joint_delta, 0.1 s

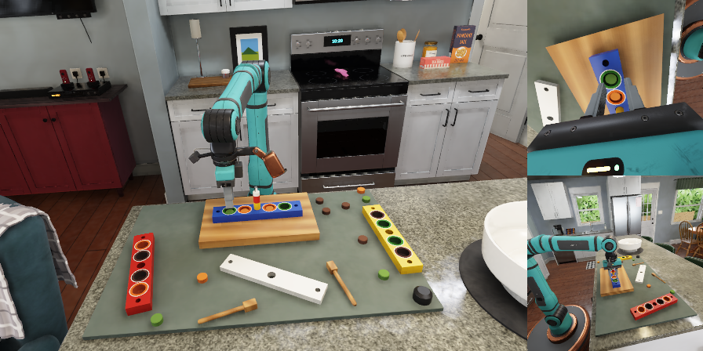R joints -7 -6 101 0 85 -100, 591 66 91, 0 0 -100, -95 -30 0, 32. Base. Camera 1345 391 610, -84 -25 -48, -25 97 -5

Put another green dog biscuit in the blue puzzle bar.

R467451530500519533500 B500500500
